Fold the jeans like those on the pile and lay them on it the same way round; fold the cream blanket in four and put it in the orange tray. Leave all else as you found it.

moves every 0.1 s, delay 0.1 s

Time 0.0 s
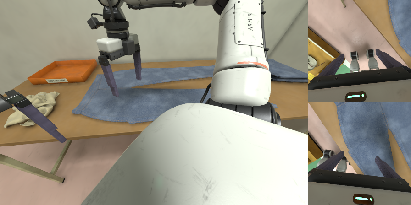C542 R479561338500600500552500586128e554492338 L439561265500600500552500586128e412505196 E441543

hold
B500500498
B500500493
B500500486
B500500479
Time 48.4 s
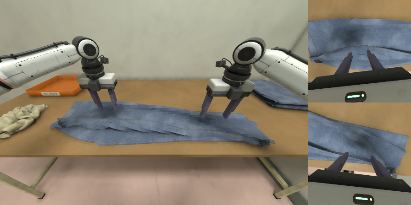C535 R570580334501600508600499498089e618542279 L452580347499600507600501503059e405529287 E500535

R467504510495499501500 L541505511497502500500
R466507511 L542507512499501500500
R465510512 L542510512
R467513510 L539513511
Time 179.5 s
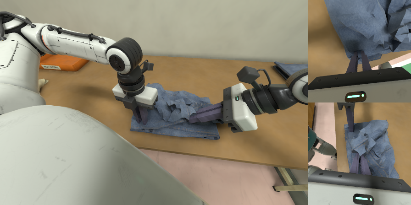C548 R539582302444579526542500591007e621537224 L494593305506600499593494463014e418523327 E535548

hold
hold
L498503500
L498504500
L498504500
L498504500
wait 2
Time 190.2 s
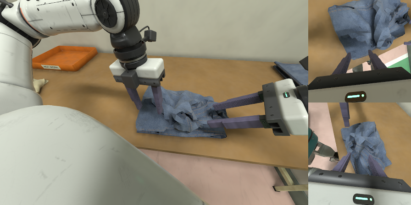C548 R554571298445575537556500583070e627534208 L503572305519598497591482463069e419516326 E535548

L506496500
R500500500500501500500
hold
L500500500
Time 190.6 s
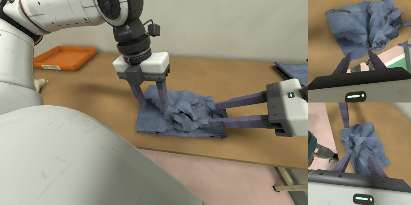C548 R554570298445574539558500582070e627534208 L506570305520598497591480463069e420515326 E535548

R500500500500500501496 L499500499
R500501499501500502500 L493503499500498501500
R500502499502500502489 L485506498499494501497
R499503498503500503500e502504491 L479509497499491502500
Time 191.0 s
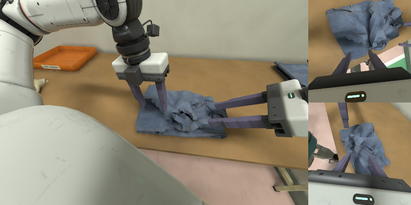C548 R554571298444573539558500582070e627535207 L504571305520598497591480464069e419515326 E535548

R499504498503500505493 L476512497499489503500
R499505498503500505500 L479514498498489504500
R499504499504500505500 L483515498498489504497
R498504500503500504500 L489516499499492503500
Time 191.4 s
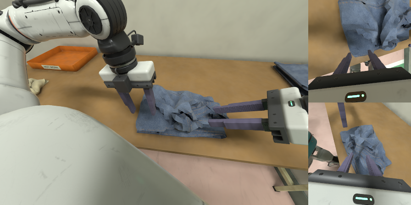C548 R554572297440568542558500582052e628538203 L495576304517599498596483479066e411520323 E535548

R499504500501500503500 L495516500499495502500
R498503501 L499516500
R498503502 L500515500
R497502502 L499512500
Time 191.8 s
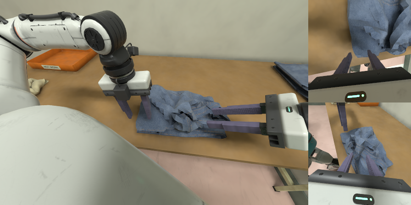C548 R553574297437564544558500582052e628541201 L492584304514599498598486487063e410523323 E535548

R498501501 L500508500
L500504500
hold
L500500500
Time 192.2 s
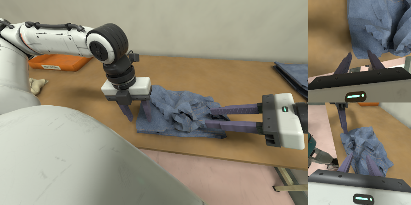C548 R552575298437564544558501582052e628541202 L492587304514599498598486487063e410524323 E535548

hold
R500501501
R497502502 L500502501499500501500
R494503503 L499504502
R492504505 L498507503498500501500
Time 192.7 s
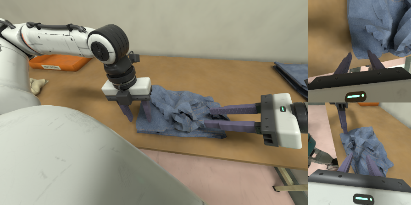C548 R551575298437564544558501582052e628541202 L492587304513599497598487487063e410524323 E535548

R490505506 L498508504497500502500
R490505507 L499508503497500502500
R491505507501500500500 L499507502497500502500
R491504506 L499506501
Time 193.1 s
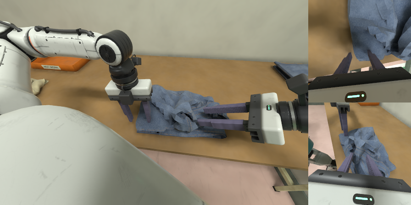C548 R547577301437564544558500582052e627542207 L491591305510599493599489488063e410526323 E535548

R491504505e497497510 L500505500499500501500
R492504505 L500504500
R493504505 L500505500
R493504504 L500504499
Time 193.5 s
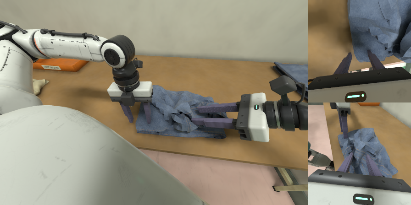C548 R543580304437564544558500582052e626542211 L491594305509599492599490488063e411527324 E535548

R494503504 L500503500
R496502503 L500502500
R498502502 L500502500
hold
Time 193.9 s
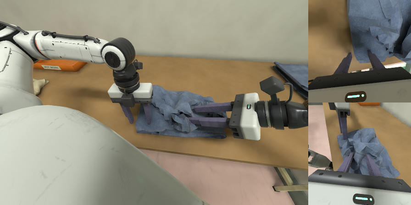C548 R541581305437564544558500582052e626543213 L491594305510599492599489488063e411527324 E535548

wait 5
L500501500
R500500500500500500491 L500502500500501500491
hold
hold
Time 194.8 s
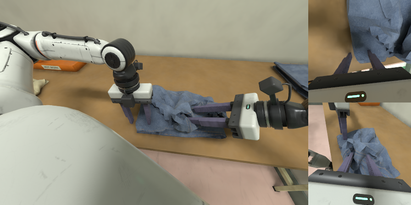C548 R541581305437564544558500582042e626543213 L491595305510599492599489487063e411527324 E535548

hold
hold
hold
hold
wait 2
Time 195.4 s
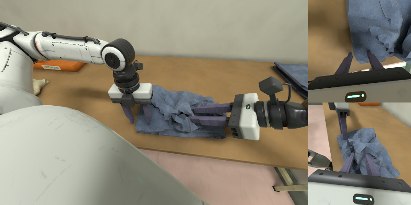C548 R541581305437564544558500582043e626543213 L491595305510599492599489487055e411527324 E535548

hold
R500500500500500500493 L499501500500500501491
R499500500
hold
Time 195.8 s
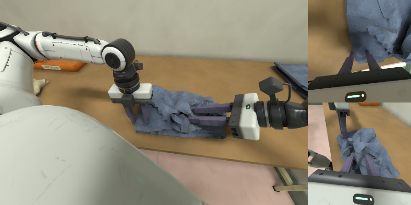C548 R541581305437564544558500582043e626543213 L491595305510599492599489487046e411527324 E535548

hold
hold
R500501501500500500493 L500501500500500500490
hold
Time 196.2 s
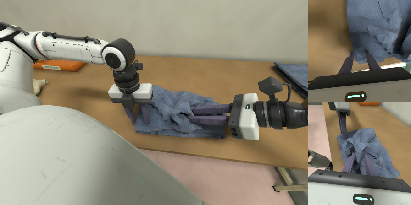C548 R541581305437564544558500582029e626543213 L491595305510599492599489487037e411527324 E535548

hold
hold
R499500500500500500493 L499501500500500500490
hold
R499501500500500500492 L500501500500500501490
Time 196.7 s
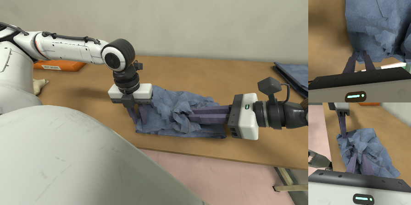C548 R541581305437564544558500582022e625543213 L491595305510599492599489487027e410527324 E535548

R499501501
hold
hold
R500501500500500500494 L500501500500500500491
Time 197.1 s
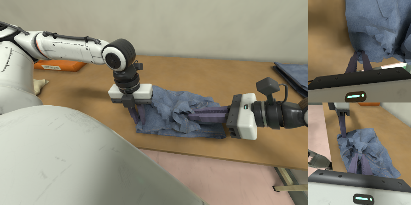C548 R541581305437564544558500582014e625543214 L491595305509599492599490487018e411527324 E535548

hold
L500501500500500500495
R499501501 L500501500500500500495
hold
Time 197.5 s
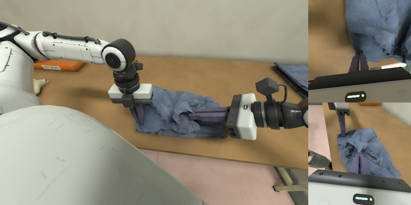C548 R541582305437564544558500582007e625543214 L491595305509599492599490487005e411527324 E535548

hold
hold
L501501500500500500490
hold
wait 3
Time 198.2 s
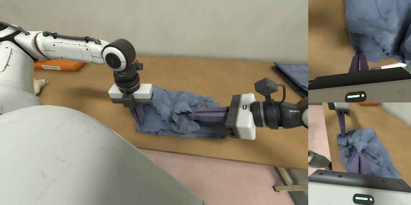C548 R540582306437564544558500582007e625543214 L491595305509599492599490488004e411527324 E535548

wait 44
R502500500 L500500500
R505499499
R509497499 L500500500
R511496498 L500499500
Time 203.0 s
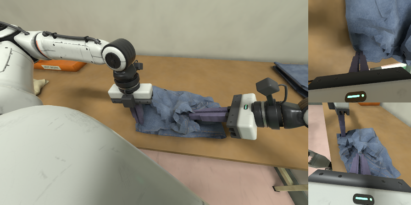C548 R541582305437564544558500582007e625543213 L491595305509599492599490487004e411527324 E535548

R511497498 L499499500
R511497498 L499499500
R512496498 L499499500
R511496498 L499499500
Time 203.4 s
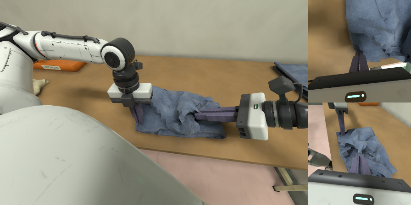C548 R547580304437564544558500582007e627543209 L491594305509599492599490487004e411527324 E535548

R511497498 L499499500
R511497498 L500499500
R511497498 L500498500
R510497498
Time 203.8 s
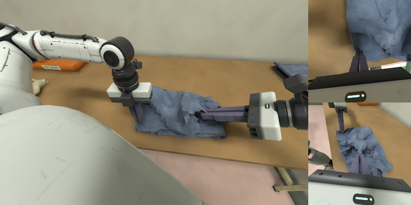C548 R552578303437564544558500582007e627543206 L491594305509599492599490487004e410527323 E535548

R507498499 L499499500
R505498500
hold
hold
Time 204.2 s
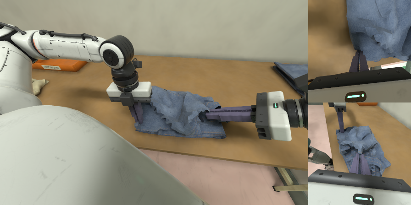C548 R555577303437564544558500582007e628543205 L491593305509599492599490487004e410527323 E535548

hold
hold
R503500499
R506500499
R508500498
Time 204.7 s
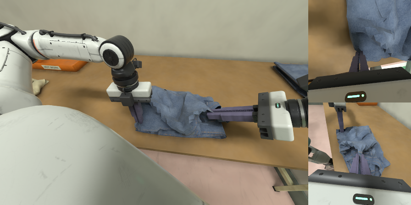C548 R556577303437564544558500582007e628543204 L491593305509599492599490487004e410527323 E535548

R510499498
R511499498e501495496
R511500498e501496495 Le499497499
R511499498
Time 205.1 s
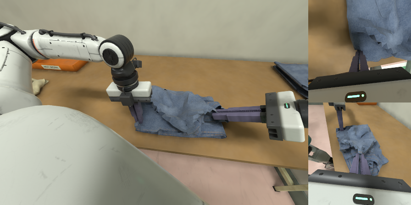C548 R560576302437564544558500582007e628542202 L491593305509599492599490487004e410526323 E535548

R512499498
R511500498
R509500499
R507500499
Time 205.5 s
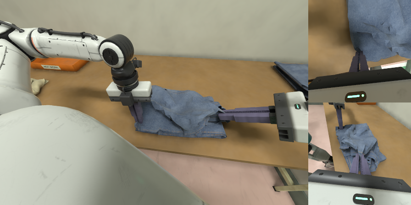C548 R565576301437564544558500582007e628542200 L491593305509599492599490487004e410526323 E535548

R505500499
hold
hold
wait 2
R503500499
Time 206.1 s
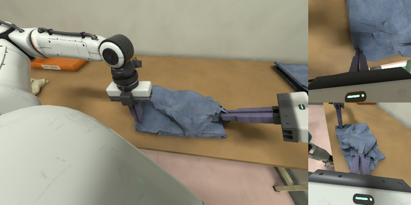C548 R566576301437564544558500582007e629543199 L491593305509599492599490487004e410526323 E535548

R506500499
R509500499
R510500499
R510500498
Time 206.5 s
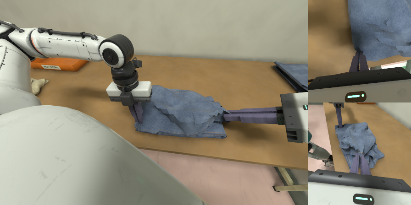C548 R569576301437564544558500582007e629543198 L491593305509599492599490487004e410526323 E535548

R508500498
R507500499500500500495
R505500499
R503500499
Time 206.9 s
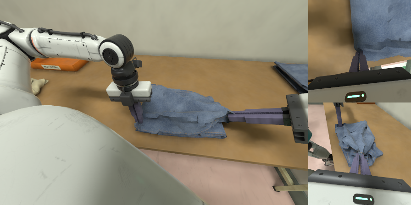C548 R572576300437564544558500582007e629543197 L491593305509599492599490487004e410526323 E535548

hold
R501500500
hold
hold
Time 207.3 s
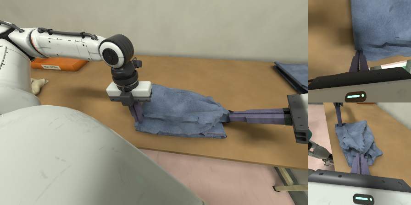C548 R573576300437564544558500582004e629543197 L491593305509599492599490487004e410526323 E535548

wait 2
R502500500
R505500500
R507500500
R508500500
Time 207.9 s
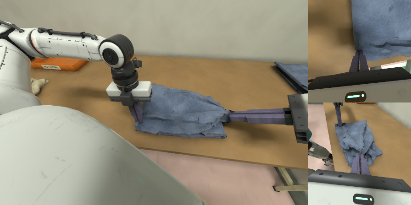C548 R574576300437564544558500582004e629543197 L491593305510599492599489487004e410526323 E535548

R509500501
R509500501
R508500500
R508500500
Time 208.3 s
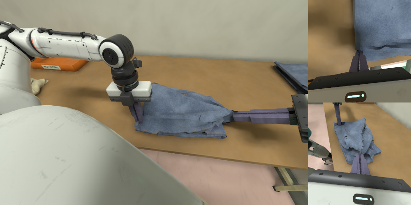C548 R577577300437564544557500582004e629544197 L491593305510599492599489487004e410526323 E535548

R508500500
R506499501
hold
R503499500
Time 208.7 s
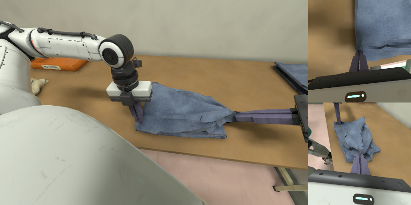C548 R579577300437564544557500582004e629544197 L491592305510599492599489487004e410526323 E535548

hold
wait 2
R503497505
R502497510
R501496515
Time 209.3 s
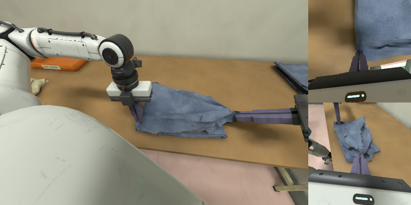C548 R579577301437564544557500582004e629544197 L491592305510599492599489487004e410526323 E535548

R501496518
R501497520
R500498520e497495518
R500498520500500499500
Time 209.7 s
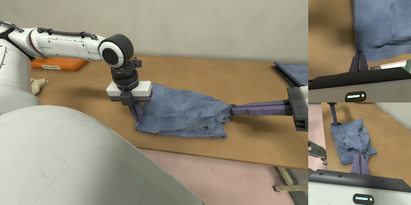C548 R578576309437564543557500582004e627543207 L491592305510599492599489487004e410526323 E535548

R500498520
R500500520499499498500
R500501520499497497500
R499502520499497497500
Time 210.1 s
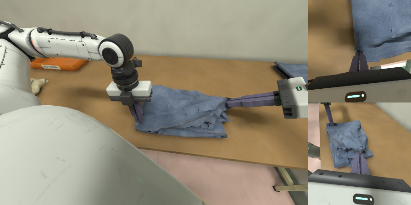C548 R578576317437566541555501584004e624542217 L491592305510599492599489487004e410526323 E535548

R499503519499497497500
R500504517499497497500
R500504515499498497500
R500503512499498498500
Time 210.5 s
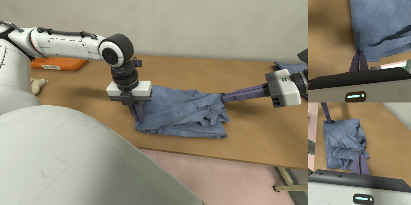C548 R577578325437569536550500587004e620541227 L491592305510599492599489487004e410526323 E535548

R500502509
R501501505500500499500
hold
hold
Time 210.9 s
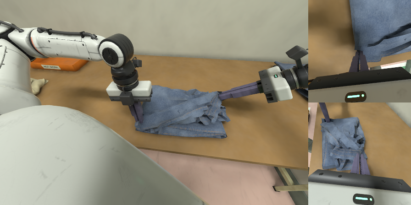C548 R577579327438571534548500588004e618541230 L491592305510599492599489487004e410526323 E535548

hold
hold
L499501500500500500526
hold
hold
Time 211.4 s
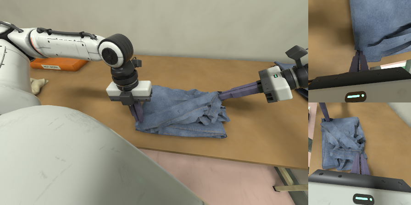C548 R577579328438571534548500588004e618541230 L491592306511599492599488488004e410526323 E535548

hold
hold
hold
hold
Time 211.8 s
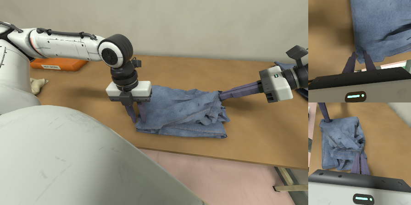C548 R577579328438571534549500587004e618541230 L491593305510599492599489488031e410526323 E535548

hold
R500500501
hold
L500498500
L500494500
L500489500
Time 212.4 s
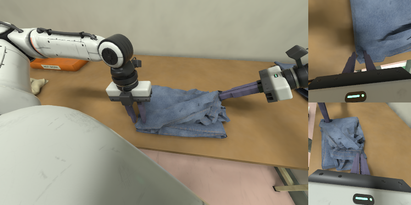C548 R577579328438571534549500587004e618541230 L491592305510599492599489488031e410525323 E535548

L500485500
L500482500500501501500
L501481500501504501500
L504480500503509502505
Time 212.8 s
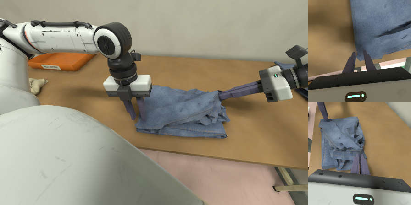C548 R577579328438571534549500587004e618541230 L491585305509599492598490486030e411523323 E535548

L510478501505514502500
L518477501506516503509
L524477500506517503500
L528479500507517503503e540472508
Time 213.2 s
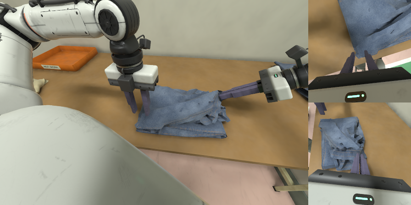C548 R577579328438571534549500587004e618541230 L495576306506600497595494468039e419517326 E535548

L529482500507517503500e540474505
L530487499506517502503e539480504
R500500500 L529493499505517502500
L527497499504517502500
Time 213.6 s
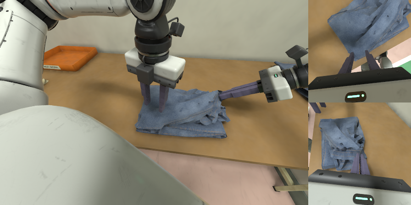C548 R577579328438571534549500587004e618541230 L509568305501600507581503442045e441505329 E535548

L526499498503517502500
L526500498503518502504
L527501498503518502500
L527501498503518502500
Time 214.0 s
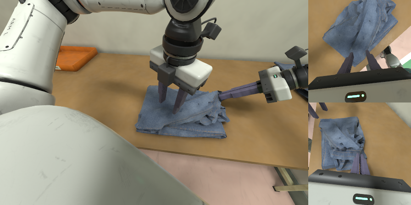C548 R577579328438571534549500587004e618541230 L521568304500599512563509423049e455503329 E535548

L528500498503518502500
L529500498503517502504
L529501498503517502500e528497493
L529502497503518502500
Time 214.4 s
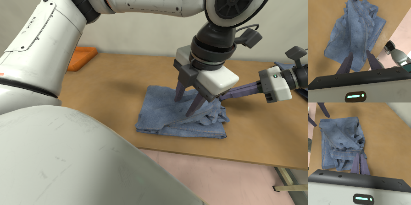C548 R577579328438571534549500587004e618541230 L533568304499599516540515410053e469502327 E535548

L530501497503518502500
L530502497503518502504
L531503498503518502500
L530503498503517502500
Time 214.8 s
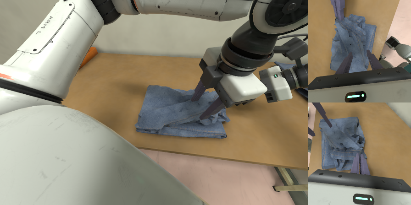C548 R577579328438571534549500587004e618541230 L546569302500598520513520403057e481503323 E535548

L528503498502515501500
L523503497502513501503
L517502498502510501500
L511501499501506500500
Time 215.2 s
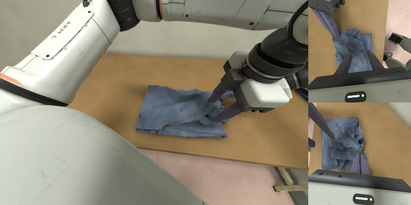C548 R577579328438571534549500587004e618541230 L557570301502597523491523403060e490505320 E535548

hold
L501500500
hold
hold
